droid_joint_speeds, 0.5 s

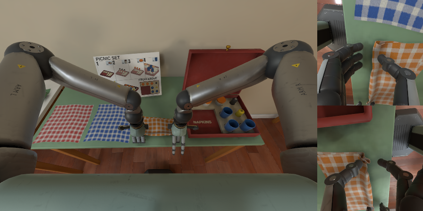R joints 97 22 -126 121 -58 -10 5, 371 -103 24, -2 0 -100, -100 1 2, 30, tips 0 -25 145, 23 102 129, 0 23 146, -23 102 129. L joints 96 22 -125 121 -59 -10 5, 369 105 24, -3 1 -100, 100 1 -3, 30, tips 0 25 145, 23 -22 146, 0 -23 147, -23 -23 147. Torso joints 772. Base. Head 0 54. Camera 128 0 669, 58 0 -81, 0 -100 0

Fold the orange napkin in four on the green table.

[-0.01, 0.00, 0.00, 0.06, -0.01, -0.04, 0.05, 0.76, 0.000, 0.000, 0.000, 0.000, 0.000, 0.000, 0.000, 0.000, 0.000, 0.000, 0.000, 0.000, 0.10, 0.05, 0.06, 0.00, -0.05, 0.16, -0.03, 0.76, 0.000, 0.000, 0.000, 0.000, 0.000, 0.000, 0.000, 0.000, 0.000, 0.000, 0.000, 0.000, 0.000, 0.000, 0.000, 0.000, 0.00, 0.00]
